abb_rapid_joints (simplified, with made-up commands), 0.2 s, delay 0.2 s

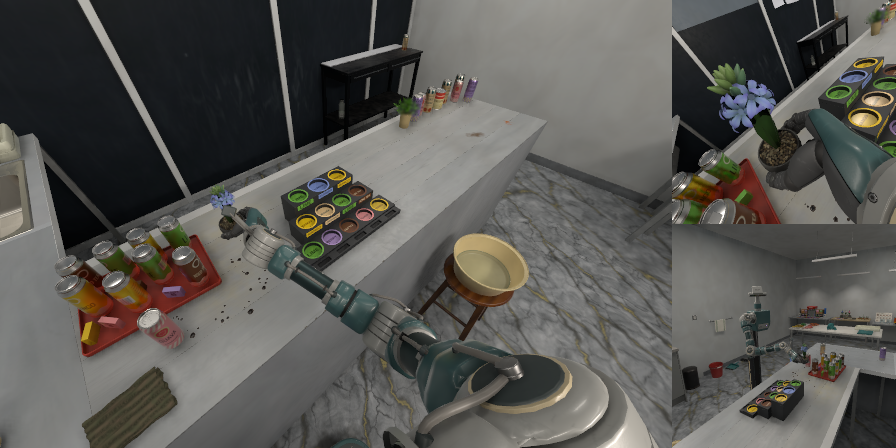R joints 30 12 -34 86 -11 -49 109, 709 -20 185, 61 59 -53, 70 -72 0, 63, tips 16 8 124, 23 87 126, 6 85 125, -10 43 56, -22 42 51. Torso joints 896. Base. Head -28 46. Camera 127 -41 719, 61 -32 -72, -47 -88 0
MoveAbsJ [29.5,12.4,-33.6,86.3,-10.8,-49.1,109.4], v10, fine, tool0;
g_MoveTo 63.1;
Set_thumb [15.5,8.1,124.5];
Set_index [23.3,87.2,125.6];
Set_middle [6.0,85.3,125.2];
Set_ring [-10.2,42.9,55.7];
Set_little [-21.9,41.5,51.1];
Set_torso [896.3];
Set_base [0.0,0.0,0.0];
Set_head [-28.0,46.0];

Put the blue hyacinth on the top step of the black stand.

MoveAbsJ [29.5,12.4,-33.5,86.5,-10.8,-49.2,109.4], v150, fine, tool0;
g_MoveTo 48.6;
Set_thumb [16.7,23.8,123.5];
Set_index [23.1,78.6,125.5];
Set_middle [6.0,78.6,124.7];
Set_ring [-10.4,43.2,55.2];
Set_little [-21.4,41.1,51.6];
Set_base [60.1,-13.5,0.0];
Set_head [-28.1,46.0];
